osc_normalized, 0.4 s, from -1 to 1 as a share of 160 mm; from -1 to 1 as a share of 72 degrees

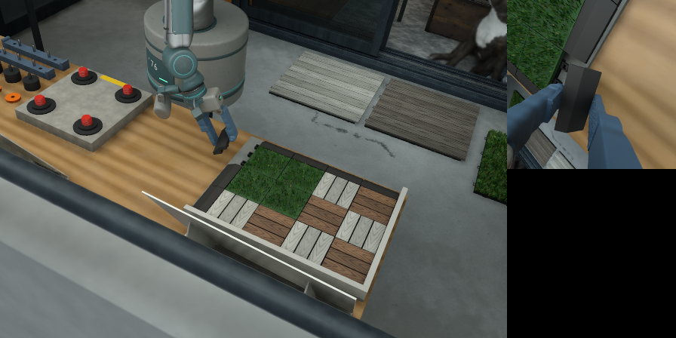R 260 393 56, -23 33 -92, 51 -76 -40, 42. Base. Camera 963 1144 919, -55 -48 -68, -71 70 8

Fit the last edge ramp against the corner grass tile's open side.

[-0.135, 0.080, -0.035, 0.013, 0.004, -0.178, 0.29, 0.000, 0.000, 0.000]
